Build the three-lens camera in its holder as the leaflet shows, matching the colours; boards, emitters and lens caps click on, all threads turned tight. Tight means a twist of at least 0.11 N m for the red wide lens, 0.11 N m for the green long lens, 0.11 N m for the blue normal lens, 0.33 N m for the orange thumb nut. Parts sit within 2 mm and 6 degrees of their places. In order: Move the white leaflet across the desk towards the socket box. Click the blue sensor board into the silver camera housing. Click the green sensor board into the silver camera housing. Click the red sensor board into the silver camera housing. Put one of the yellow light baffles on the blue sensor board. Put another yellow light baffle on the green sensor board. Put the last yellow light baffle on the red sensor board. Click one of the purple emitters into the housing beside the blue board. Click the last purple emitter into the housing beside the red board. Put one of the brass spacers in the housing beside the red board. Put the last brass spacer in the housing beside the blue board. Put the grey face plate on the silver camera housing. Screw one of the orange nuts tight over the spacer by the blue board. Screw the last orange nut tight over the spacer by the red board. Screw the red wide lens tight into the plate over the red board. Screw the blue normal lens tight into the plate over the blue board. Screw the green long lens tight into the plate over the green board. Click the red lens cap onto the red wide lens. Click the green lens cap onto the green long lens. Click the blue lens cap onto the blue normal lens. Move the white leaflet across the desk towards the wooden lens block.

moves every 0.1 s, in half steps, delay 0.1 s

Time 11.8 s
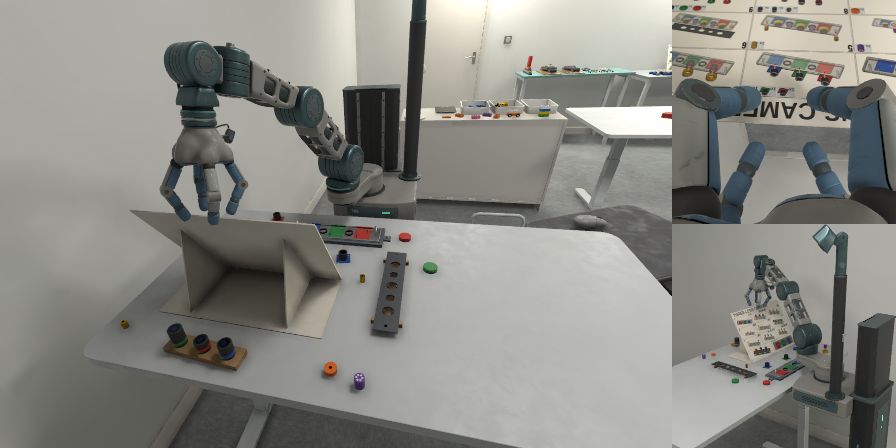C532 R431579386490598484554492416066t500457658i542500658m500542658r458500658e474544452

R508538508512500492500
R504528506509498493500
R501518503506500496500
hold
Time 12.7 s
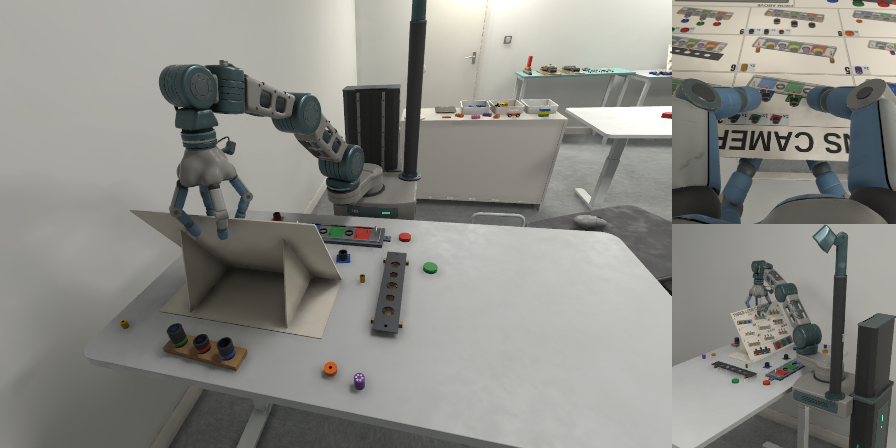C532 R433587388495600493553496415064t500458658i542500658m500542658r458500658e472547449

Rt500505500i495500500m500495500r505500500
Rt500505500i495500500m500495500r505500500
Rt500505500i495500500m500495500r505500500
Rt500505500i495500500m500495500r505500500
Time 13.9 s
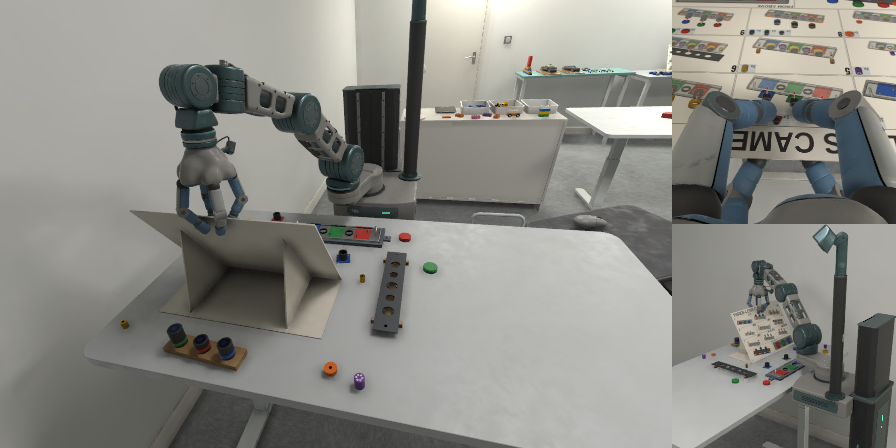C532 R433586388495600493553496415028t500477658i524500658m500523658r477500658e472547449

Rt500499500m500495500r505500500
Rt500502499i496500498m500497498r503500498
Rt500507497i489500495m500491495r509500495
Rt500511495i482500492m500485492r515500492
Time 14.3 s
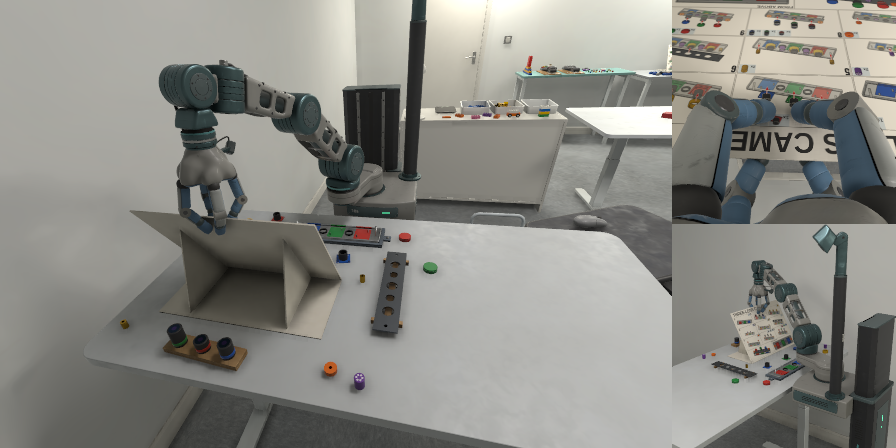C532 R433586388495600493553496416024t500476657i523500658m500520658r481500658e472547449

Rt500511495i480500490m500484491r516500491
Rm500486493r514500493
Ri481500491
R500496504498500499500m500488494
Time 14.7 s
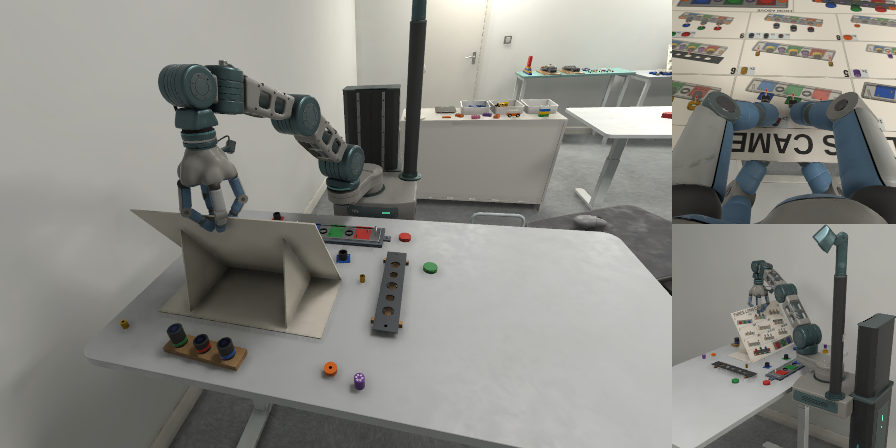C532 R433586389496600495553498415017t500480656i521500657m500516655r484500655e472548449

R503488519501500498500r512500494
R507480535502502496500
R510474550504502495500
R513474557503502497500
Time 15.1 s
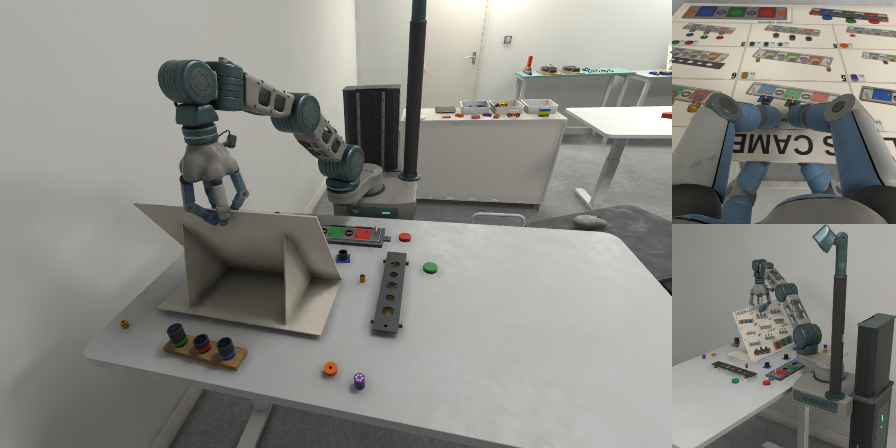C532 R434584393498600498553499415011t500483654i517500656m500514654r486500654e472546451

R516476561503502499500t500503499i488500494m500490495
R518476562501500498500i490500495
R516474561
R510462548
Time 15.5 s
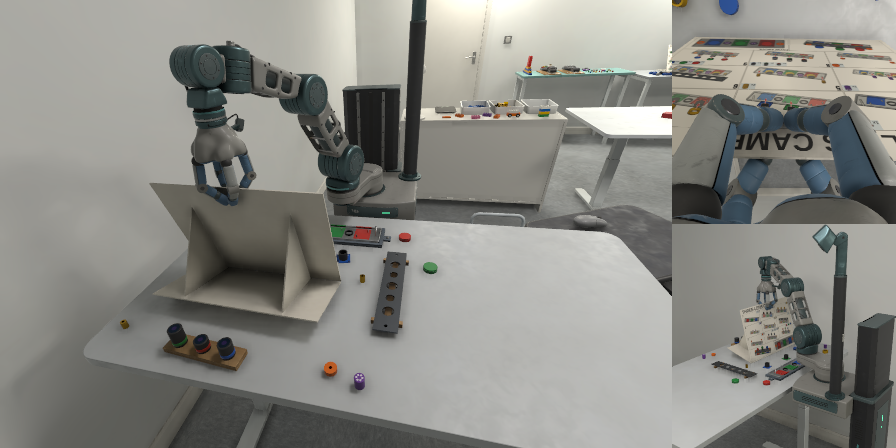C532 R437580406500600500552500415008t500486654i513500654m500512654r488500654e477537461

R506444526i492500495
R512438503502498501500
R528450486503492499500
R548468473501486498500i492500496
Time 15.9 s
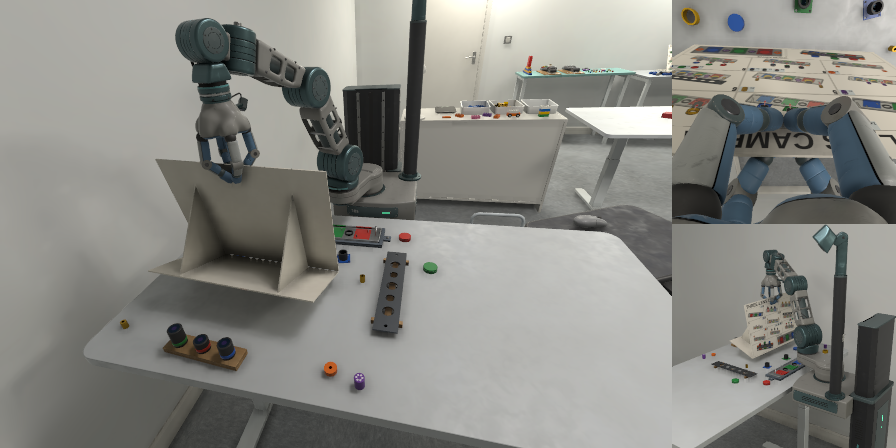C532 R439569412500600500552500415008t500486654i513500654m500512654r488500654e478536464

R566484461500480500500
R576494454500476500500m499491495
R580500453500476500500m499491495
R581500456500476500500m499491495
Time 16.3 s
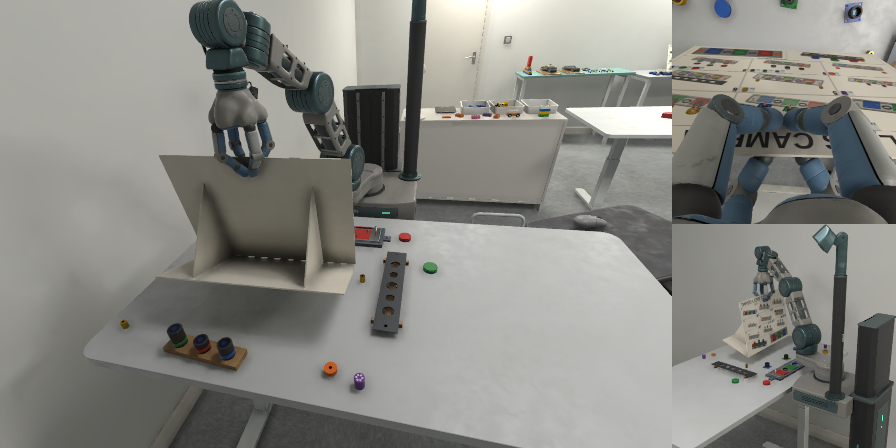C532 R452565404500600500564501423008t500486654i513500654m500512654r488500654e482538458

R587498458498476499500i492501496m499491495
R591498460498476499500i492501496m499491495r508501496
R592500462498474499500i492501496m499491495r508501496
R594500466498474499500i492501496m499491495r508501496
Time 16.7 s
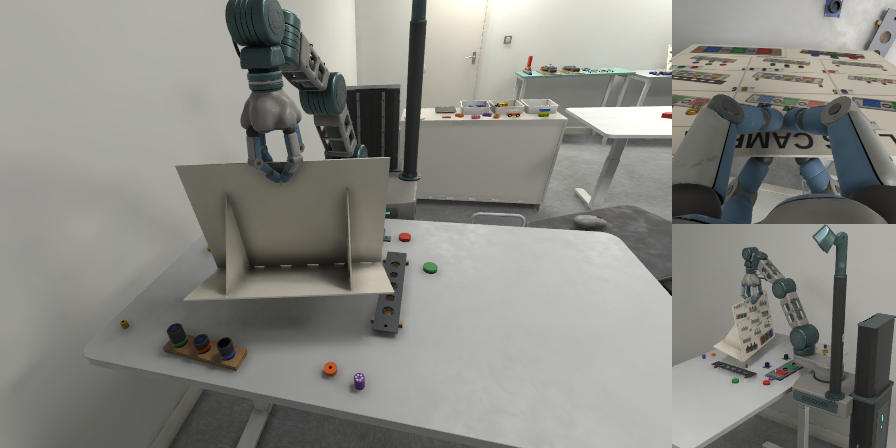C532 R470565395499600500576500435008t500486654i513500654m500512654r488500654e491538453

R595498470498474499500i492501496m499491495
R598496474497474501500i492501495m498491494r508501495
R598498478497474501500i492501495m498490494r508501495
R598498483498474499500i492501496m498490495r508501496
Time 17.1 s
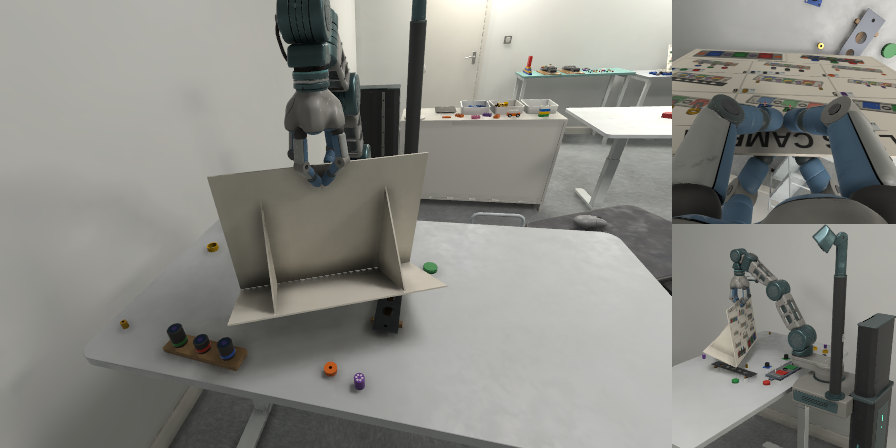C532 R491565388499600499587500452008t500486654i513500654m500512654r489500654e501538450

R599498485498474499500i492501496m498491495r508501496
R600498488496474498500i493501496m498490495r508501496
R601498492496474498500i492501496m498490495r508501495
R598498498498474499500i492501496m498490495r508501495
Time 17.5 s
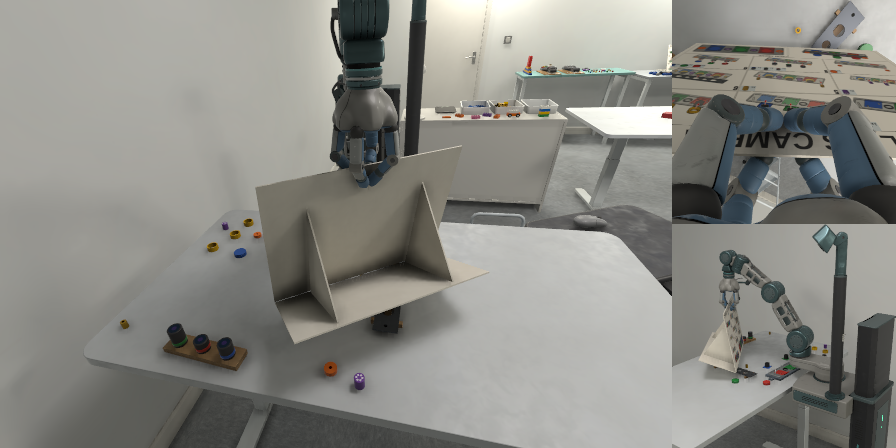C532 R515565385500600497596499472007t500485654i513500654m500512654r489500654e514539448

R600498500498474499500i492501496m498490494r508501495
R600498505498474499500i492501496m498490494r508501495
R600498509498474499500i493501496m498490494r508501495
R597498512498474499500i493501496m498490494r508501495
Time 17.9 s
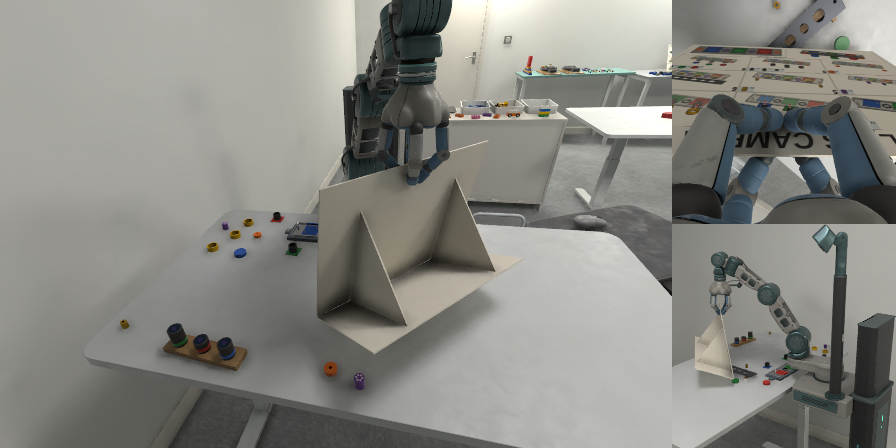C532 R534565385500600496599499488007t500485654i513500654m500512654r489500654e522539447

R594498513498474499500i493501496m498490494r509501495
R590498518498476499500i493501496m497490494r509501495
R588498522498478499500i493501496m497490494r509501495
R588498524498478499500i493501496m497490494r509501495
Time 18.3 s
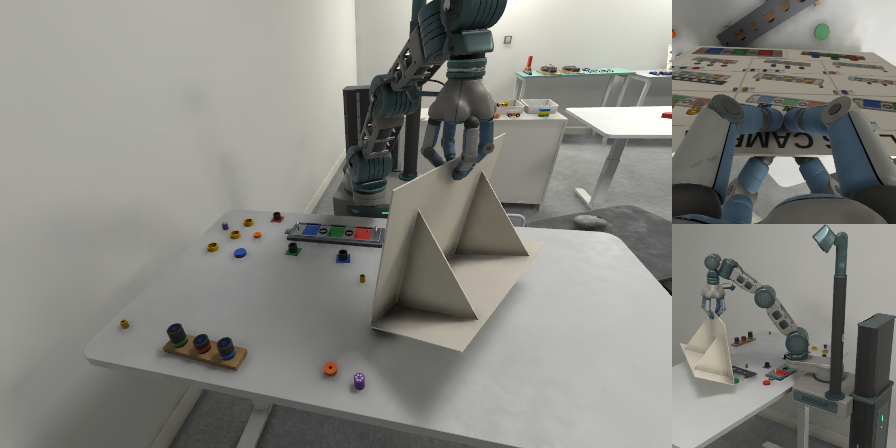C532 R554565388501600495600499507007t500485654i513500654m500512654r489500654e532540448

R587498525498478499500i493501496m497490494r509501495
R582498528498478499500i493501496m497490494r509501495
R573498528499480497500i493501496m497490494r509501495
R568498529499482497500i493501497m497490494r509501495
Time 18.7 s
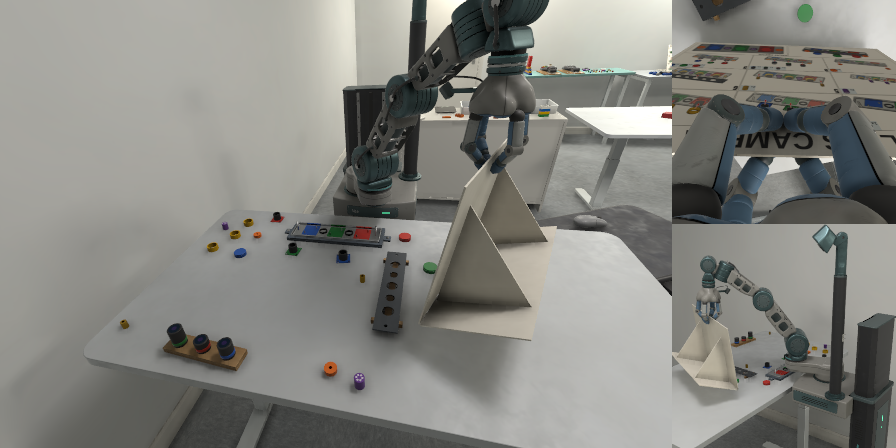C532 R573565393502600494597500524007t500485654i513500654m500512654r489500654e543541449

R566498530498482499500i493501497m497490494r509501495
R565498531498482499500i493502497m497490494r509501495
R564498533498482499500i493502496m497490494r509501495
R561502530498484499500i493502496m497490494r509502495
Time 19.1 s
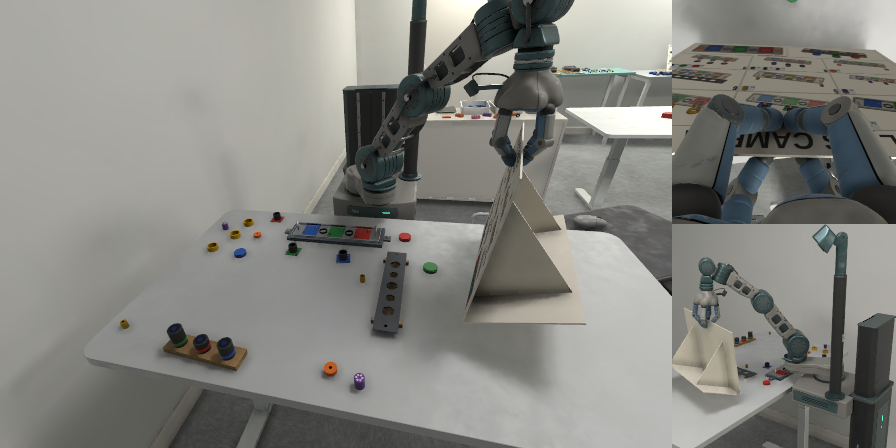C532 R587565400503600493593499537007t500485654i513500654m500512654r489500654e550542452

R555510525502486501500i493502496m497490494r509502495
R538522518506490502500i493502496m497489493r509502494e528500512
R518534508507496503500i493502496m497489493r509502494e513496510
R505534504509500504500t499502499i494502497m497490494r509502495e506500502
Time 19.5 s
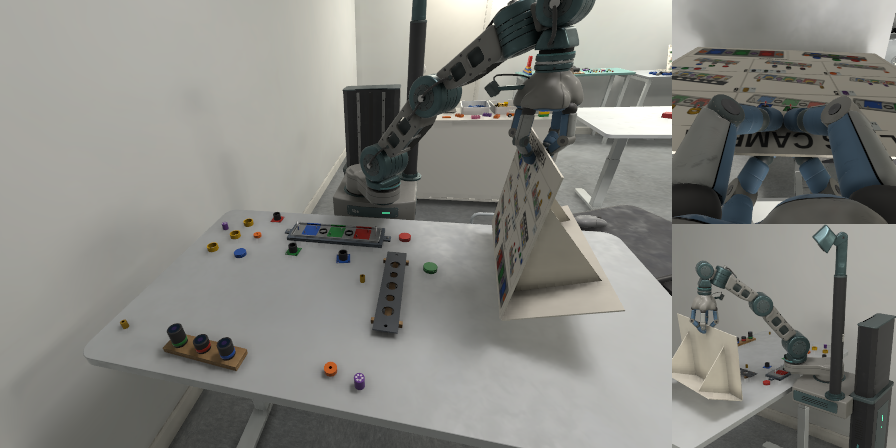C532 R599569405502600496589500546007t500485654i513500654m500512654r489500654e558542455

R500526500507502505500t499502499i494502497m497490494r509502495
R500514500t499502499i494502497m497490494r509502495
R500504500t499502499i494502497m497490494r509502495
Rt499502499i494502497m496489494r509502495
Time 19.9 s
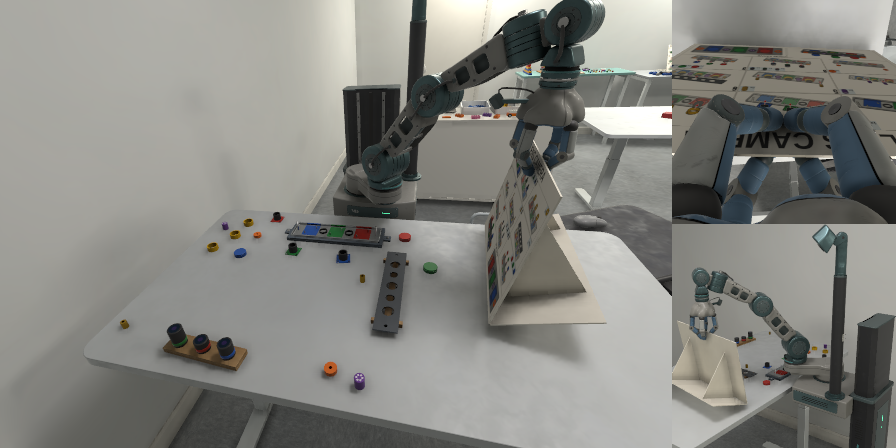C532 R600574406500600500589500546007t500485654i513500654m500512654r489500654e558543454

Rt499502499i494502497m496489494r509502495
Rt499502499i494502497m496489494r509502495
R504502502500498500500t499502499i494502497m496489494r509502495
R512512503500496500500t499502499i494502497m496489494r509502495
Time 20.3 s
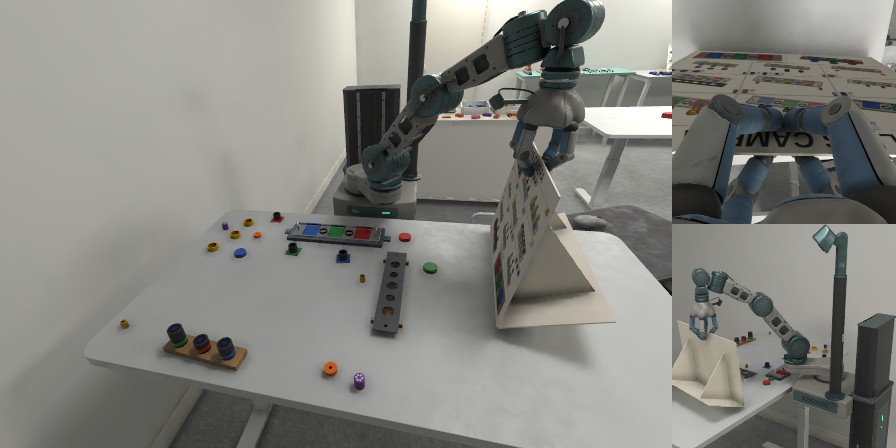C532 R600574405500600500589500546007t500485654i513500654m500512654r489500653e558543454

R516518502500496500500t499502499i494502497m496489494r509502495
R512520503t499502499i494502497m496489493r509502495
R512516498501498498500t499502499i494502497m496489493r509502495
R518510492t499502499i494502497m496489493r509502495
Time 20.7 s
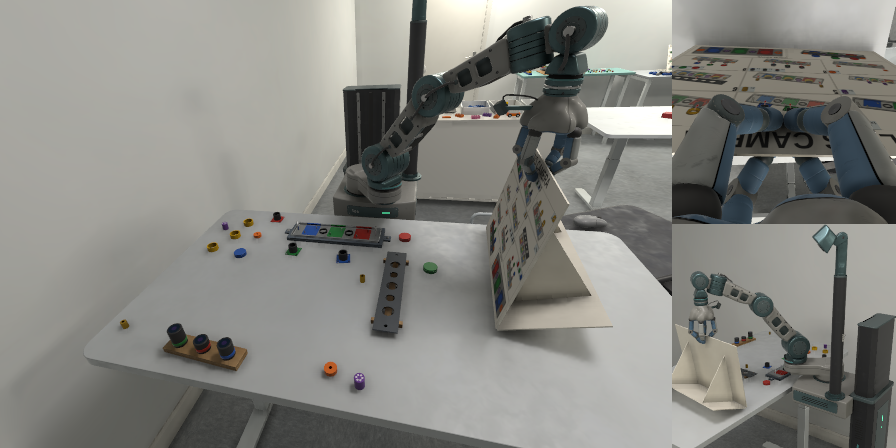C532 R602578406499600500588501548007t500485654i513500654m500512654r489500654e559543455

R532508490496500498500t499503499i494502497m496489494r509502495
R540510488494500498500t499502499i494502497m496489494r509502495
R540510488493498495500t499502499i494502497m496489494r510502495
R540510488494498493500t499502498i494502497m496489493r510502494
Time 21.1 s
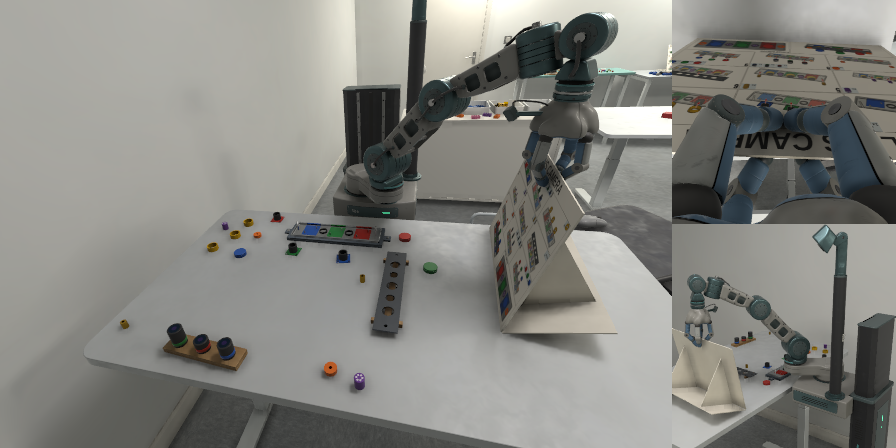C532 R608580404501600498588500548007t500485654i513500654m500512654r489500654e564546453

R534508490493498495500t499502499i494502497m496489493r510502494
R525506493493498495500t499503499i494502497m496490494r511502494
R513502495t499503499i494502497m496489493r511502493
R505500498t499503499i494502497m496489493r511502493
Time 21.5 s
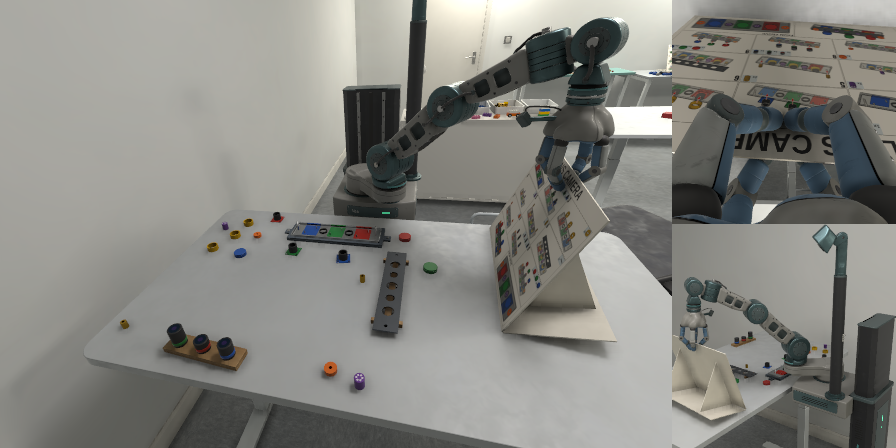C532 R615582402504600494587499550009t500485654i514500654m500513655r488500655e568549452

Rt499503499i494502498m495489493r511502493
Rt499502499i494502498m495489493r510502494
Rt499502499i494502498m495488493r510502494
R503500499497500497500t500501500i497501499m498494497r505501497
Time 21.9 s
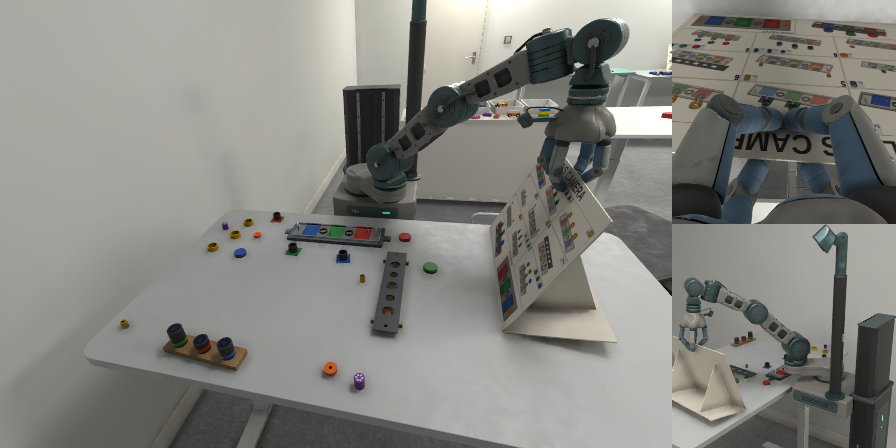C532 R616582402504600494587499550009t500485654i514500654m500513655r487500655e568549452

R503500497495500496500t500501500i500500499m500501500r500500499
R503500497t500498500i502500500m500502500r498500500
R505500498t500495500i504500500m500504500r496500500
R508502497499500497500t500487502i513500502m500513501r486500501
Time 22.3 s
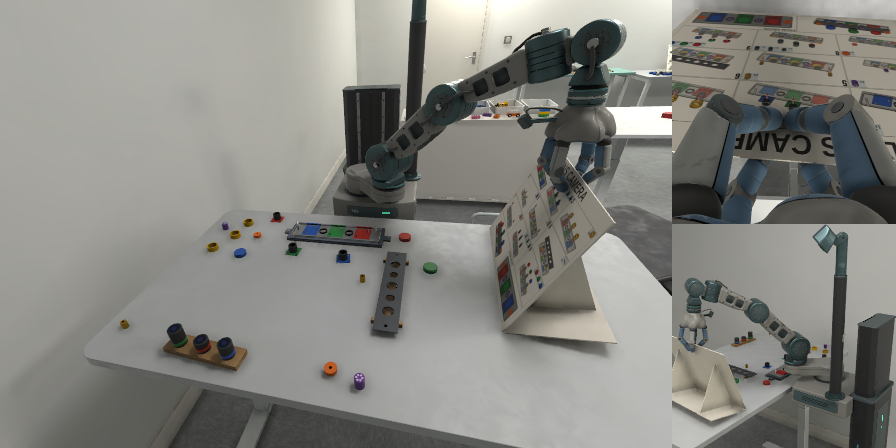C532 R617582401505600492587499550013t500484654i515500654m500516655r485500655e567548453

R508502497t500475503i528500503m500529501r471500501
R510504498t500480503i523500503m500531501r476500502
R512504496497500497500t500487501m500526499r485500501
R512506496497498497500m500517499
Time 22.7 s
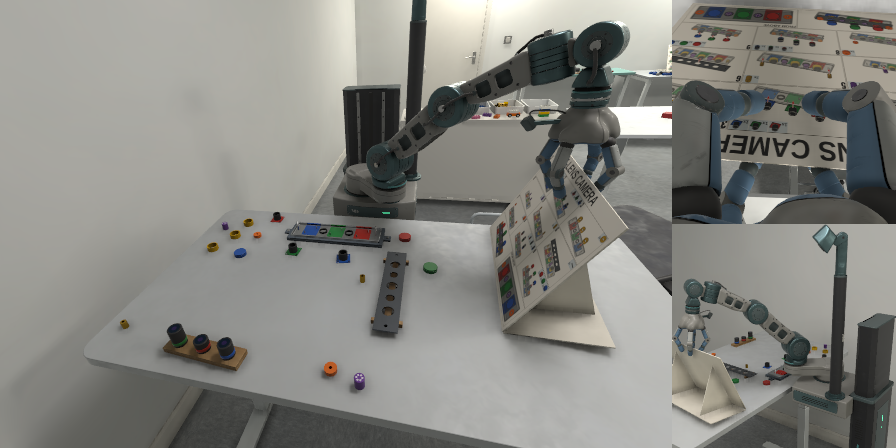C532 R619583401506599492587499549064t500461657i539500657m500544657r460500657e569549453

R510506496497496497500t500498500m500505499
R513506495496496498500m500493501
R515506495i501500500m500489501
R512506496499500497500m500491501
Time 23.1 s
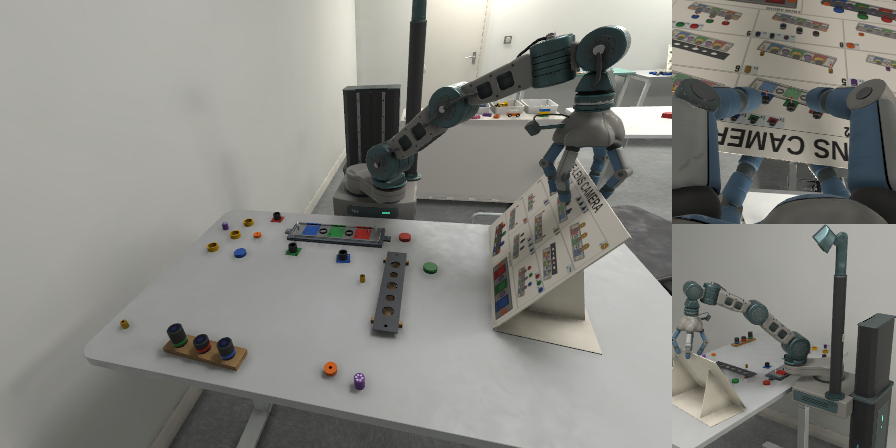C532 R622585400508599489586498551071t500458657i542500657m500547657r457500657e570550452

R512508496497500497500
R508498497495500496500
R507482499493500495500
R506468500492498492500
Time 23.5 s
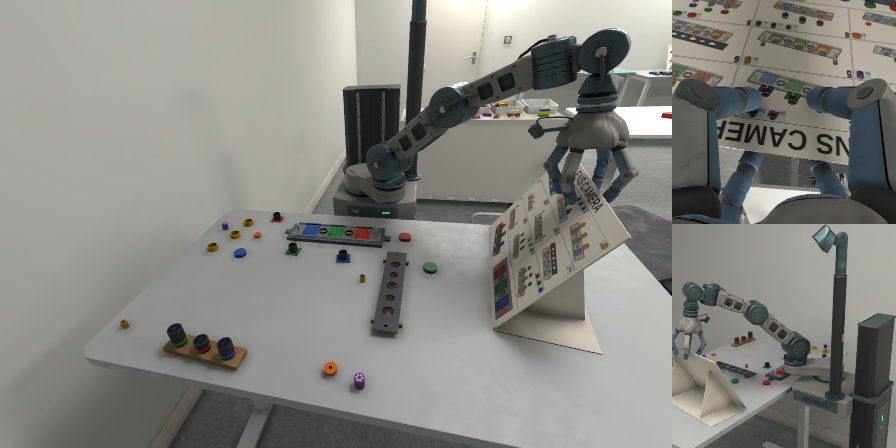C532 R624585399510599487586498552066t500458657i542500657m500543657r457500657e569549453

R507456499489498491500
R507454499489498491500
R509460499489498491500
R507470499492498492500
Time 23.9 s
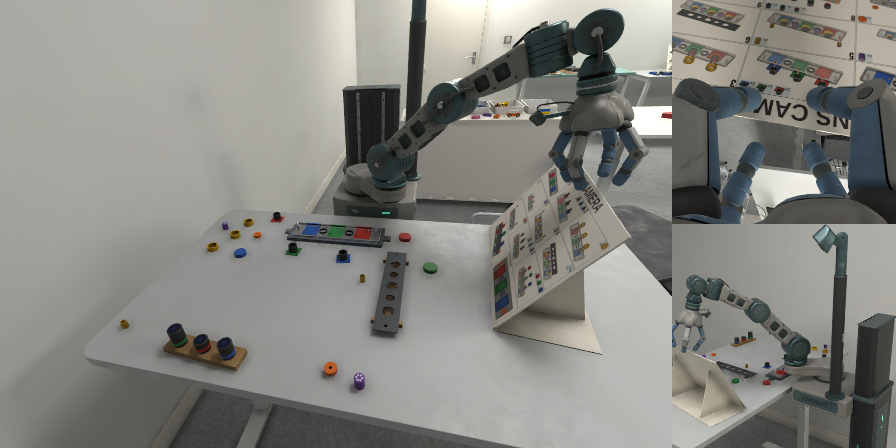C532 R626576399517597480585496553066t500458657i542500657m500543657r457500657e568547454

R501480498495500496500
R501490498497500497500
hold
R500498500500500500500
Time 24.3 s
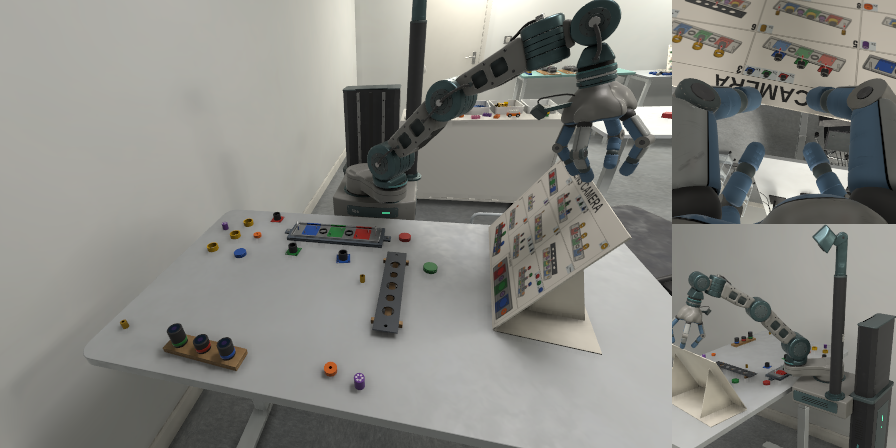C532 R627572398520595477584495554066t500458657i542500657m500543657r457500657e567546455

hold
hold
hold
hold
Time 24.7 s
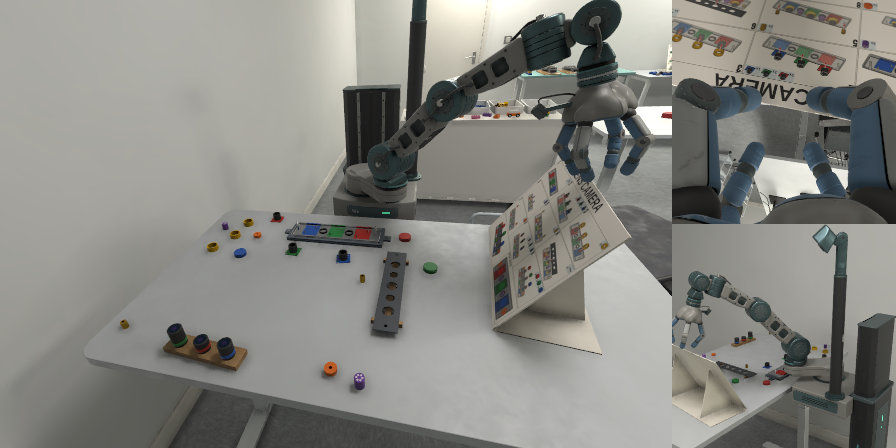C532 R627572398520595477584496554066t500458657i542500657m500543657r457500657e568546455

R482496508502506501500t500511500i489500500m500489500r511500500
R462494514504512500500e455478505
R437492521505520498500t500511500i489500500m500489500r512500500e431468510
R419496527507526499500t500502499i496500499m500497499r504500499
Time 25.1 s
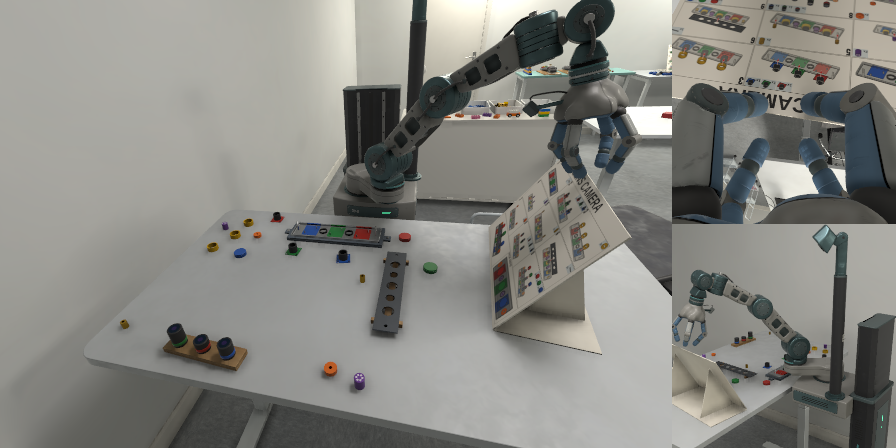C532 R622571400518596477587495548048t500467657i533500657m500534657r466500657e564544456

R409506531509530499500t500506498i491500497m500491497r509500497
R402520533512532498500t500501500i498500500m500498500r502500500
R399536529513532499500t500505499i492500498m500492498r508500498
R400546526513530501500t500508497i488500495m500488495r512500495
